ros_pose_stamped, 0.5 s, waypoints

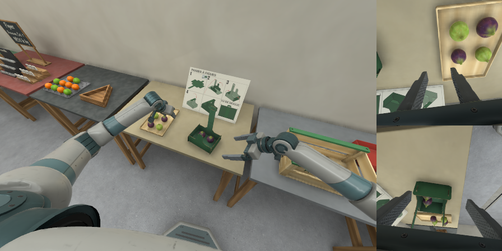R 571 -116 917, 28 60 -75, -91 41 -1, 128. L 739 275 906, 51 -7 -86, 13 99 0, 54. Base. Head 13 49. Camera 132 17 1555, 64 14 -76, 22 -98 0
right_pose: {position: {x: 0.5711, y: -0.1160, z: 0.9168}, orientation: {x: -0.509, y: 0.783, z: 0.190, w: 0.301}}
right_gripper: {position: 0.1275}
left_pose: {position: {x: 0.7393, y: 0.2751, z: 0.9057}, orientation: {x: 0.062, y: 0.962, z: -0.017, w: 0.267}}
left_gripper: {position: 0.0537}
base: {forward: 0.0000, left: 0.0000, turn_left: 0.000}
head: {pan: 0.219, tilt: 0.854}

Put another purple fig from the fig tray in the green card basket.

right_pose: {position: {x: 0.5708, y: -0.1160, z: 0.9168}, orientation: {x: -0.511, y: 0.784, z: 0.190, w: 0.298}}
right_gripper: {position: 0.1280}
left_pose: {position: {x: 0.7446, y: 0.3342, z: 0.9008}, orientation: {x: -0.004, y: 0.956, z: -0.001, w: 0.293}}
base: {forward: 0.0000, left: 0.0006, turn_left: 0.000}
